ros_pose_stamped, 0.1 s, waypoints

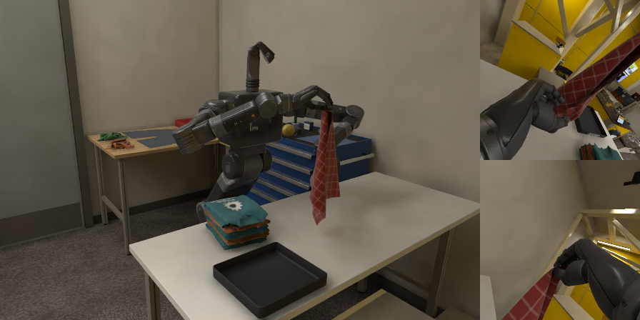R 512 -72 1301, 45 74 -50, 26 43 87, 0, tips 15 42 123, 21 55 125, 4 50 126, -12 47 122, -28 49 109. L 441 16 1026, 23 -94 -27, -97 -23 0, 28, tips 15 -25 125, 21 -68 126, 4 -68 125, -13 -69 122, -27 -71 109. Base. Camera 1345 -1079 1482, -77 57 -29, 60 80 2
right_pose: {position: {x: 0.5124, y: -0.0723, z: 1.3008}, orientation: {x: 0.235, y: 0.834, z: 0.482, w: 0.132}}
right_gripper: {position: 0.0000}
right_thumb: {thumb_x: 0.0147, thumb_y: 0.0425, thumb_z: 0.1233}
right_index: {index_x: 0.0206, index_y: 0.0546, index_z: 0.1252}
right_middle: {middle_x: 0.0042, middle_y: 0.0502, middle_z: 0.1264}
right_ring: {ring_x: -0.0124, ring_y: 0.0467, ring_z: 0.1219}
right_little: {little_x: -0.0277, little_y: 0.0488, little_z: 0.1088}
left_pose: {position: {x: 0.4414, y: 0.0160, z: 1.0259}, orientation: {x: 0.624, y: -0.493, z: 0.476, w: 0.375}}
left_gripper: {position: 0.0282}
left_thumb: {thumb_x: 0.0147, thumb_y: -0.0252, thumb_z: 0.1245}
left_index: {index_x: 0.0210, index_y: -0.0684, index_z: 0.1255}
left_middle: {middle_x: 0.0043, middle_y: -0.0685, middle_z: 0.1254}
left_ring: {ring_x: -0.0130, ring_y: -0.0692, ring_z: 0.1218}
left_little: {little_x: -0.0275, little_y: -0.0709, little_z: 0.1093}
base: {forward: 0.0000, left: 0.0000, turn_left: 0.000}

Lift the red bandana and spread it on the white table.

right_pose: {position: {x: 0.5123, y: -0.0720, z: 1.3010}, orientation: {x: 0.235, y: 0.834, z: 0.482, w: 0.132}}
right_thumb: {thumb_x: 0.0167, thumb_y: 0.0559, thumb_z: 0.1182}
right_index: {index_x: 0.0200, index_y: 0.0460, index_z: 0.1220}
right_middle: {middle_x: 0.0042, middle_y: 0.0449, middle_z: 0.1234}
right_ring: {ring_x: -0.0124, ring_y: 0.0475, ring_z: 0.1221}
left_pose: {position: {x: 0.4402, y: 0.0077, z: 1.0271}, orientation: {x: 0.641, y: -0.482, z: 0.478, w: 0.358}}
left_thumb: {thumb_x: 0.0146, thumb_y: -0.0253, thumb_z: 0.1246}
left_index: {index_x: 0.0210, index_y: -0.0683, index_z: 0.1255}
left_middle: {middle_x: 0.0043, middle_y: -0.0684, middle_z: 0.1255}
left_ring: {ring_x: -0.0130, ring_y: -0.0691, ring_z: 0.1218}
left_little: {little_x: -0.0273, little_y: -0.0714, little_z: 0.1093}
base: {forward: -0.0001, left: 0.0000, turn_left: 0.001}
